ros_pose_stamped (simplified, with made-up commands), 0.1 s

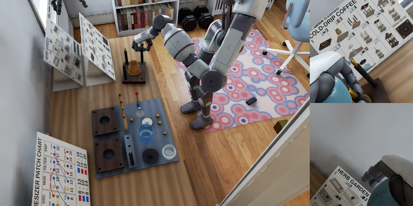R 817 -219 462, 0 0 -100, 100 0 0, 119, tips 21 -14 152, 30 130 154, 6 130 155. L 488 -99 140, 7 2 -100, -95 30 -6, 3, tips 27 -40 133, 27 -72 135, 9 -56 79. Base. Camera 881 1011 1162, -24 -55 -80, -91 41 -1
right_pose: {position: {x: 0.8168, y: -0.2189, z: 0.4621}, orientation: {x: 0.707, y: 0.707, z: -0.002, w: 0.001}}
right_gripper: {position: 0.1190}
right_thumb: {thumb_x: 0.0213, thumb_y: -0.0136, thumb_z: 0.1519}
right_index: {index_x: 0.0299, index_y: 0.1296, index_z: 0.1536}
right_middle: {middle_x: 0.0057, middle_y: 0.1303, middle_z: 0.1545}
left_pose: {position: {x: 0.4884, y: -0.0993, z: 0.1396}, orientation: {x: -0.590, y: 0.806, z: -0.014, w: 0.033}}
left_gripper: {position: 0.0032}
left_thumb: {thumb_x: 0.0266, thumb_y: -0.0404, thumb_z: 0.1327}
left_index: {index_x: 0.0269, index_y: -0.0723, index_z: 0.1353}
left_middle: {middle_x: 0.0086, middle_y: -0.0556, middle_z: 0.0789}
base: {forward: 0.0000, left: 0.0000, turn_left: 0.000}

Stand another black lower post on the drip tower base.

right_pose: {position: {x: 0.8169, y: -0.2189, z: 0.4624}, orientation: {x: 0.707, y: 0.707, z: -0.002, w: 0.001}}
right_thumb: {thumb_x: 0.0212, thumb_y: -0.0135, thumb_z: 0.1519}
right_index: {index_x: 0.0300, index_y: 0.1295, index_z: 0.1536}
right_middle: {middle_x: 0.0057, middle_y: 0.1302, middle_z: 0.1545}
left_pose: {position: {x: 0.4884, y: -0.0993, z: 0.1306}, orientation: {x: -0.590, y: 0.806, z: -0.015, w: 0.033}}
left_gripper: {position: 0.0000}
left_thumb: {thumb_x: 0.0266, thumb_y: -0.0553, thumb_z: 0.1257}
left_index: {index_x: 0.0299, index_y: -0.0573, index_z: 0.1273}
left_middle: {middle_x: 0.0087, middle_y: -0.0549, middle_z: 0.0795}
